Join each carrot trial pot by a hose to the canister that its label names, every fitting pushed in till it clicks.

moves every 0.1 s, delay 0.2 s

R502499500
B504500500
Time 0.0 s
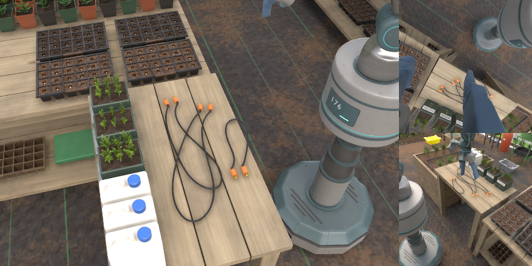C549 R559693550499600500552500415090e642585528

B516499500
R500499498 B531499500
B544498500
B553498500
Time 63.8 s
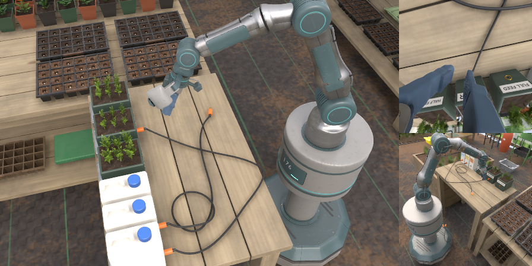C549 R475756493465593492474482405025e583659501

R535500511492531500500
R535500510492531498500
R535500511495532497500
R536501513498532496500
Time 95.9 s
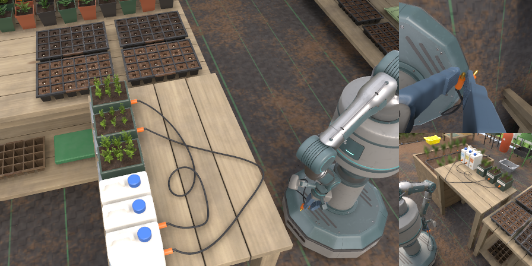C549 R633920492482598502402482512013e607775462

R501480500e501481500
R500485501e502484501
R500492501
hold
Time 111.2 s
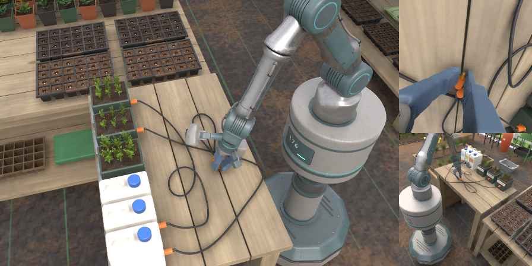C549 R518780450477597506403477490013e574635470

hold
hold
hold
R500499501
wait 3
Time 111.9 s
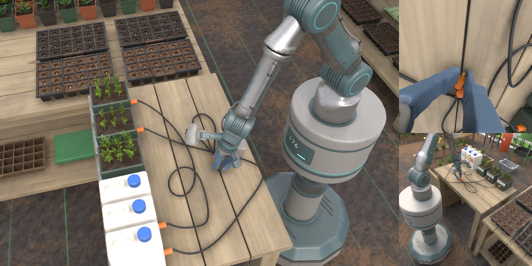C549 R518780450477597506403477490013e574635471

R501499500500500500511
hold
hold
R501499501
R501498500
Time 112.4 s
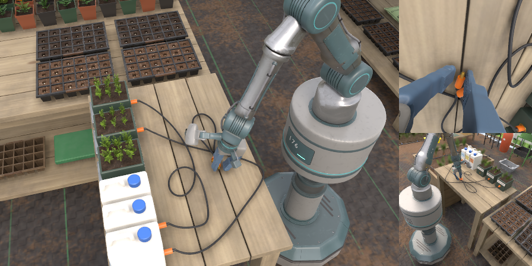C549 R518780450477597506403478490024e574635471

R501496499
R502493498
R503491498
R504487498
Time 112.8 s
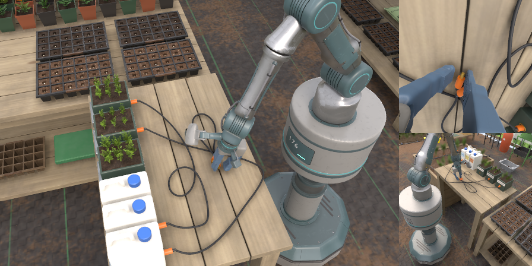C549 R518780450477597507403478491024e574635471

R505481498
R505479499501493499500
R503483501502481496500
R501489503502472493500
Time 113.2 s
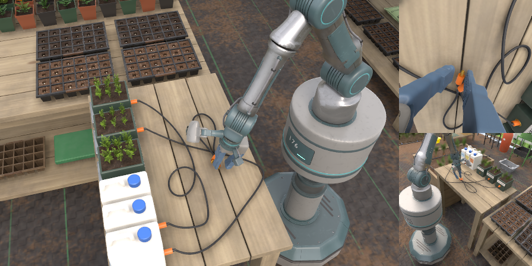C549 R519775449477597507403477490024e579632472

R500494504502469493500
R500496504501468494500
R499496504500468495500
R499496504500468495500
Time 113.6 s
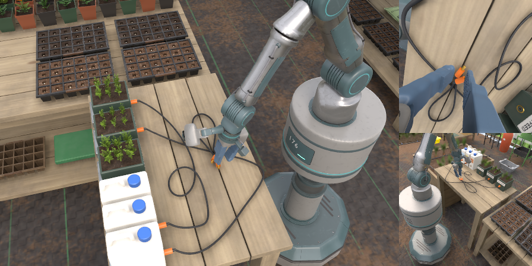C549 R520769450483598502412485455024e581629476

R500496504500468495500
R500497504499468496500
R500497504498468497500
R500497504497468497500
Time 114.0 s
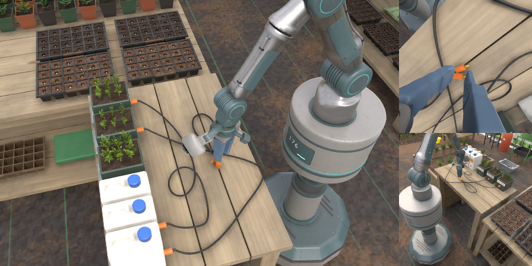C549 R519768451491600496447492416024e578630480

R500497504497468497500
R500498505496468498500
R500498504496468498500
R500498505495469499500
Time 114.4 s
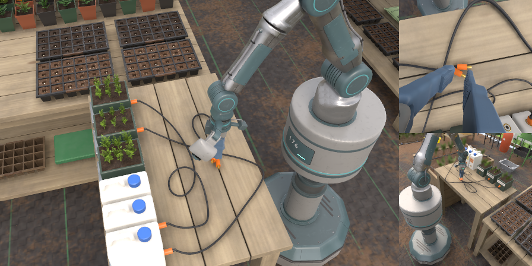C549 R518767453499599490492490401024e576630483

R500498504495469499500
R500498505494468500500
R500499505493468500500
R501500506493469500500
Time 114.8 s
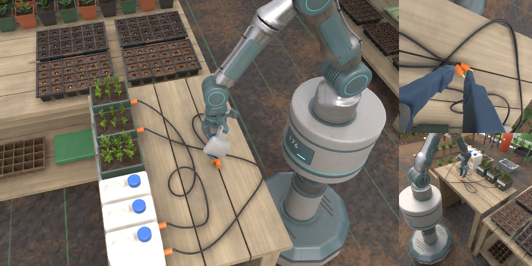C549 R518767455506599485532484407024e574631485

R501500505493470501500
R500500505493473502500
R500500506493477502500
R501500505495482501500
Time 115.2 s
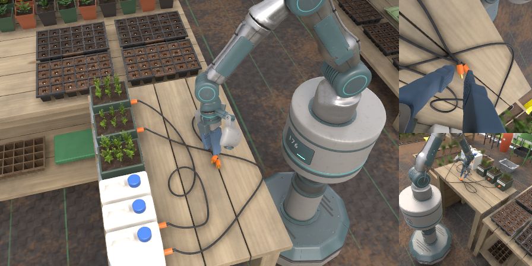C549 R518767457514597479571476434024e570633487

R501500504497488501500
R501499502498494500500
R501499501499498500500
hold
